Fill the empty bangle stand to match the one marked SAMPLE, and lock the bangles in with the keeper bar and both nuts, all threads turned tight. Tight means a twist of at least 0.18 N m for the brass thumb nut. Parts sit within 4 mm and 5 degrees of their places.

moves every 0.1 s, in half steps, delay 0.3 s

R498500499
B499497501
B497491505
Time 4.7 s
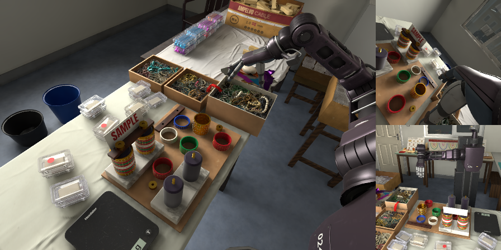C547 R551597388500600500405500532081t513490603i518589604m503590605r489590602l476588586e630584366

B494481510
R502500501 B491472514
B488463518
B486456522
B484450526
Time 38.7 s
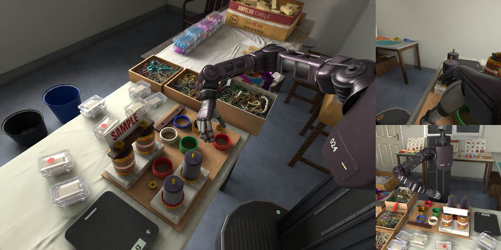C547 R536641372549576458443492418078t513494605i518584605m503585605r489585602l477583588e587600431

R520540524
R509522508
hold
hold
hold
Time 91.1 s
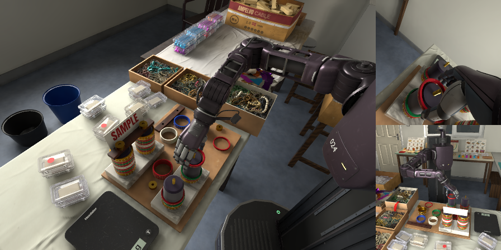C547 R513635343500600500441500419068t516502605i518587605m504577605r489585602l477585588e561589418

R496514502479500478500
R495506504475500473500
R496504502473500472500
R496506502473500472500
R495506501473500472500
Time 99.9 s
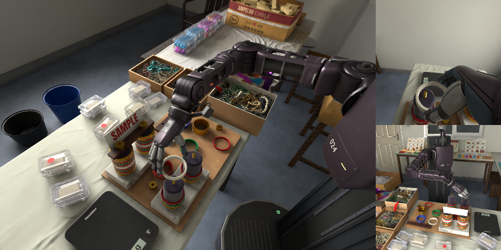C547 R498624326523587457416495445066t513502605i518585606m504577605r489585602l476584588e553589409

hold
hold
R501518498
R500536500
R500538500
R501532498
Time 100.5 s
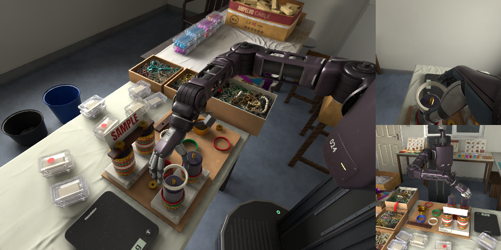C547 R499625322522587456416494446066t513502605i518585606m504577605r489585602l476584588e550588406

R502526497501500503500
R502526497
R501538498
R499552497
R499556497
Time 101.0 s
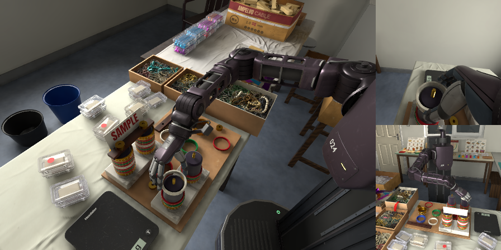C547 R498634322522587457416494446066t513502605i518585606m504577605r489585602l476584588e551593405

R501546498
R501526498
hold
hold
hold
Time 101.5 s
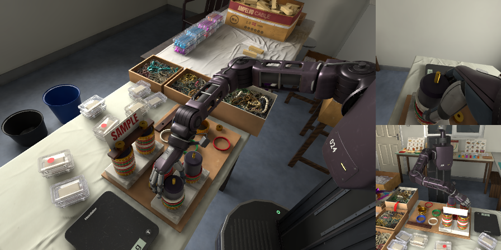C547 R498646322522587457416494445066t513502605i518585606m504577605r489585602l476584588e552600403

Rt500501500m499500500
Rt500499500m500499500
Rt500498500i500502499m500502500r500502500l500502499
Rt500496500i500503499m501504500r500504500l500503498
Rt500496500m500504500r500503500l500502499
Rt500495500i500499500m500505500r500498500l500499500
R503494499i500497501r500496500l500499501e498488503
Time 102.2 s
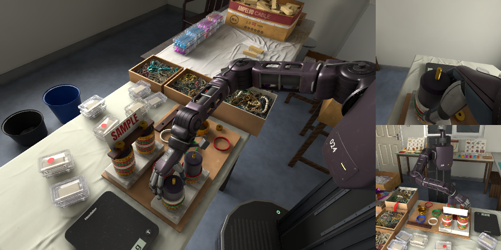C547 R498647322521588457416493446068t513501604i518585606m504578605r489585602l476584588e552600403

R501472505t500498500m499502500
R500444516
R497424536
R496416552
R495420565
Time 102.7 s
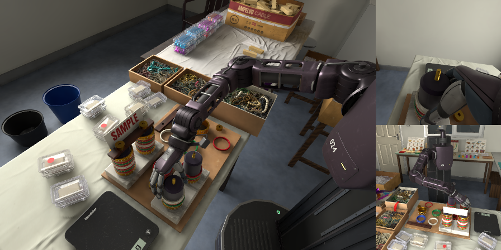C547 R498645322521588457416493446078t513494604i518585605m504584605r489585602l476585587e552598404

R493430576
R493446587
R491462595
R491480600e531488533
R491492602
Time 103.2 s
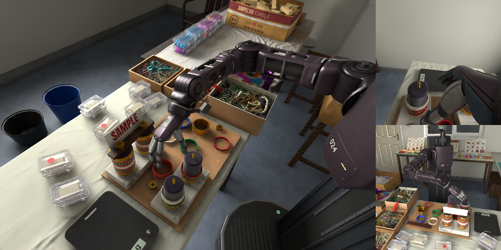C547 R497627335521588457416493446078t513494604i518585606m503584605r489585602l476584588e557589414

R490498604501500498500
R490504604
R491510602
R492524598
R493550580
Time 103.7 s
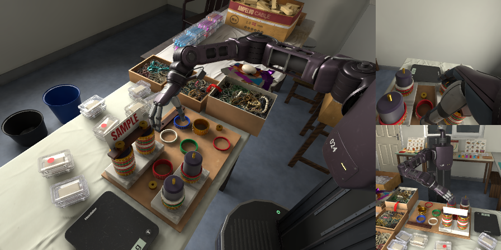C547 R494620364522587457416494446078t513494604i518584606m503584605r489585602l476584588e565587422

R494576555
R496594530e493536484
R499602513e489540479
R501600503e491542476
R503594499
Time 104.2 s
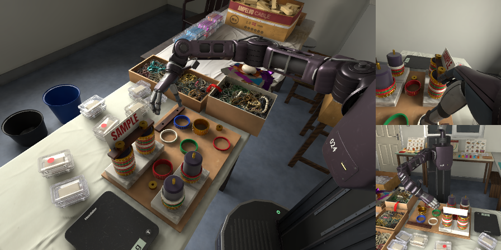C547 R492628386522587456416494446078t513494604i518584606m503584605r489585602l476584588e567592422

R503570499
R502550497500500500500
R502524497
hold
R501498498
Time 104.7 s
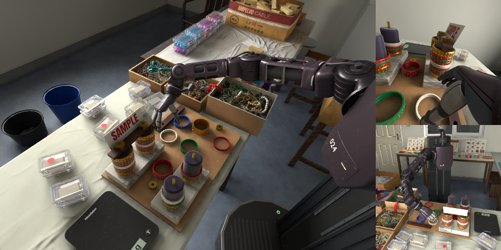C547 R492655390522587457416494446078t513494604i518584606m503584605r489585602l476584588e564602416

hold
hold
R501516498
R501532498
R502536497
R502528497
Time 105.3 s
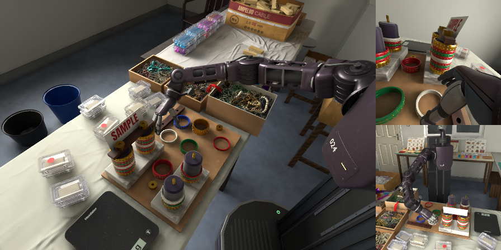C547 R491658389522587456416494445078t513494604i518584606m503584605r489585602l476584588e563604414

R503514499
R503504499
hold
hold
Rt501507500m500494500
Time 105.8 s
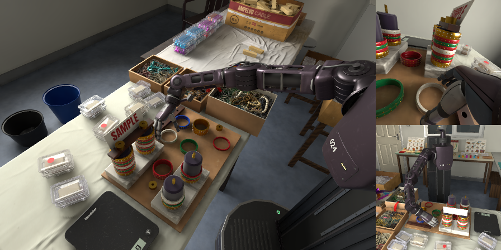C547 R491665389522587456416494445078t513494604i518584606m503584605r489585602l476584588e561608410

Rt502509500m500492500
hold
hold
Rt500503500m500496500
Rt500504500m500494499
Rt500505500m501493499
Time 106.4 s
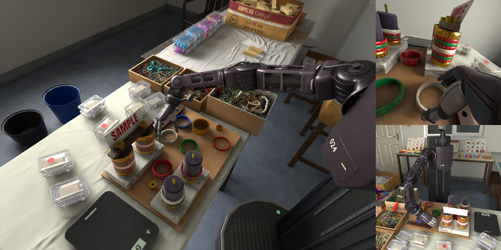C547 R492665389522587456416494445067t514501605i518584606m503579605r489585602l476584588e561608410

Rt500507501m501493499
Rt500508501m501493500
Rt500510501
hold
hold
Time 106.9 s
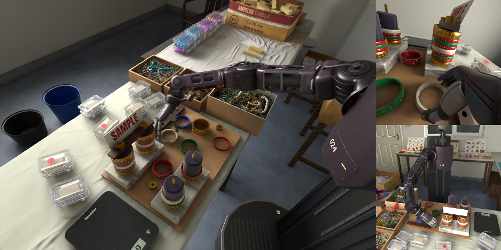C547 R492665390522587456416494446066t515502604i518584606m504577605r489585602l476584588e561608410

R501466498
R502432497
R502404497e519452545
R503392495e516444543
R506386487
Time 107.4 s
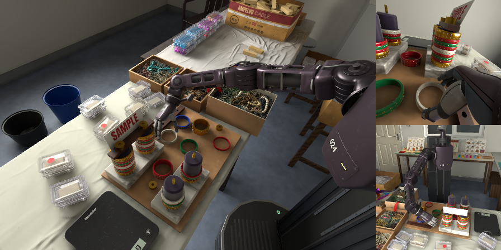C547 R491663389522587456416494446065t515503605i518584606m504578605r489585602l476584588e562607412

R512388477
R522400457
R530416436
R540440416
R545464403
